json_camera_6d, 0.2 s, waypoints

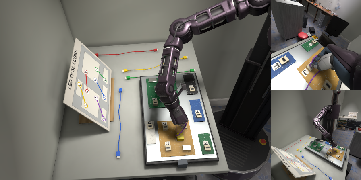R 221 141 1074, 30 43 85, 36 78 -52, 0, tips 12 33 105, 14 43 105, 5 38 53, -9 36 47, -18 35 43. Base. Camera 1040, -6 -62 -78
{"arm": {"position": [0.221, 0.141, 1.074], "rotation": [0.883, -0.463, -0.082, 0.359, 0.776, -0.518], "gripper": 0.000, "thumb": [0.012, 0.033, 0.105], "index": [0.014, 0.043, 0.105], "middle": [0.005, 0.038, 0.053], "ring": [-0.009, 0.036, 0.047], "little": [-0.018, 0.035, 0.043]}, "base": [0.000, 0.000, 0.000]}

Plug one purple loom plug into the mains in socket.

{"arm": {"position": [0.221, 0.142, 1.075], "rotation": [0.884, -0.459, -0.083, 0.352, 0.774, -0.526], "gripper": 0.000, "thumb": [0.015, 0.049, 0.099], "index": [0.017, 0.028, 0.099], "middle": [0.005, 0.038, 0.054], "ring": [-0.009, 0.037, 0.047], "little": [-0.018, 0.035, 0.043]}, "base": [0.000, 0.000, -0.001]}
